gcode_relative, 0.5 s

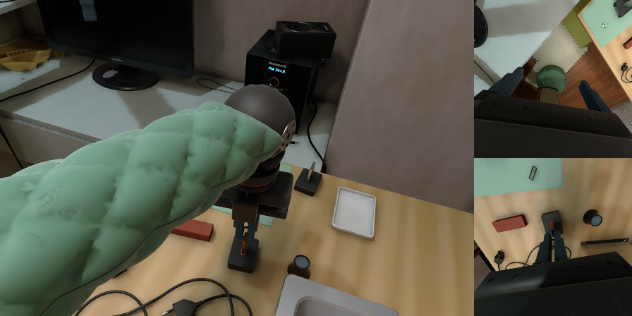R 839 -296 75, 0 0 -100, 90 -43 0, 7. L 630 120 292, 0 0 -100, 0 -100 0, 110. Camera 727 -604 516, 21 72 -66, 97 -23 5

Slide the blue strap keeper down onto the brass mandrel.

T1 G91 G1 X-0.1 Y0.3 Z-11.9 A0.0 B0.0 C0.0 S0.0
